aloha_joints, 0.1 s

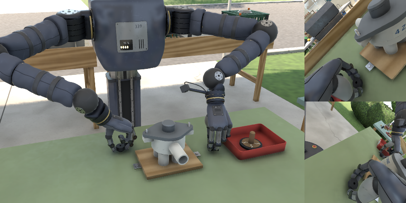R joints 81 49 -105 109 109 -46 -57, 413 -114 18, 0 0 -100, -20 98 0, 27, tips 15 24 124, 23 67 125, 6 66 125, -10 40 66, -21 39 59. L joints 85 54 -113 120 35 -53 76, 493 179 22, 0 0 -100, -97 24 0, 24, tips 15 -26 125, 24 -64 126, 7 -66 125, -10 -40 66, -22 -39 59. Torso joints 700. Base. Camera 1221 -242 558, -87 26 -42, 28 96 0
[1.488, 0.941, -1.968, 2.094, 0.611, -0.923, 1.320, 0.25, 0.015, -0.026, 0.125, 0.024, -0.064, 0.126, 0.007, -0.066, 0.125, -0.010, -0.040, 0.066, -0.022, -0.039, 0.059, 1.408, 0.861, -1.834, 1.896, 1.895, -0.799, -0.990, 0.29, 0.015, 0.024, 0.124, 0.023, 0.067, 0.125, 0.006, 0.066, 0.125, -0.010, 0.040, 0.066, -0.021, 0.039, 0.059, 0.700, 0.000, 0.000, 0.000]

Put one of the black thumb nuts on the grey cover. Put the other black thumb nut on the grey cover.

[1.478, 0.938, -1.968, 2.086, 0.600, -0.918, 1.324, 0.09, 0.015, -0.032, 0.123, 0.024, -0.061, 0.126, 0.007, -0.063, 0.125, -0.010, -0.040, 0.066, -0.021, -0.039, 0.059, 1.408, 0.860, -1.833, 1.894, 1.895, -0.799, -0.990, 0.21, 0.015, 0.028, 0.124, 0.023, 0.063, 0.125, 0.006, 0.061, 0.125, -0.010, 0.040, 0.066, -0.021, 0.039, 0.059, 0.700, 0.000, 0.000, 0.000]
